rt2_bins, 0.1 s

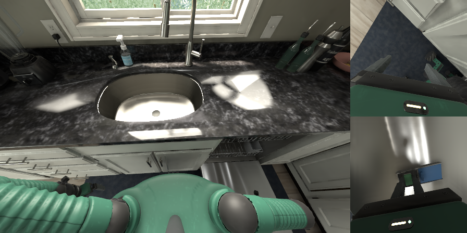R 32 -565 202, -3 0 -100, 1 -100 0, 24. L 148 475 551, 0 0 -100, 48 -88 0, 110. Base. Camera 103 -4 1364, 58 -3 -81, -5 -100 0

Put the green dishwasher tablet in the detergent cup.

0 128 128 126 128 128 128 212 128 128 128 128 128 128 0 128 128 128
